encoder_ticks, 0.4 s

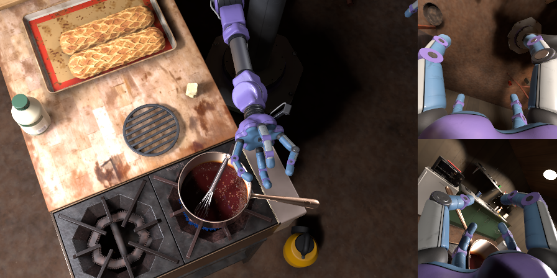R joints 28 -6 76 -49 1 135, 894 -196 225, 97 4 24, 4 -100 -2, 87, tips 0 -53 179, 53 0 179, 0 53 179, -53 0 179. L joints -6 132 121 147 -76 136, 444 406 242, 0 0 -100, 0 -100 0, 195, tips 0 110 179, 110 0 179, 0 -110 179, -110 0 179. Camera 1261 -425 1494, -35 6 -93, 10 99 2
2361,1980,2907,1486,2059,3583,87,0,-53,179,53,0,179,0,53,179,-53,0,179,1979,3554,3419,3719,1182,3595,195,0,110,179,110,0,179,0,-110,179,-110,0,179

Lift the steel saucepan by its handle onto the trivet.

2376,1939,2929,1794,1863,3471,87,0,-54,179,54,0,179,0,54,179,-54,0,179,1980,3553,3419,3718,1182,3595,195,0,110,179,110,0,179,0,-110,179,-110,0,179
